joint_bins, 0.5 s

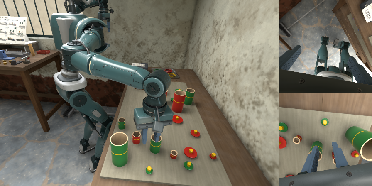R joints 93 129 -95 65 -91 87 -130, -24 -759 943, -1 0 -100, -91 42 1, 32. L joints 128 48 -93 122 -55 98 -104, 313 164 1160, 0 0 -100, 0 -100 0, 110. Torso joints 406. Base. Camera -278 -989 1321, 56 65 -51, 77 -63 4

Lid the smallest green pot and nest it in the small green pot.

157 102 88 53 134 108 85 74 128 128 128 128 128 128 128 255 128 128 128 128
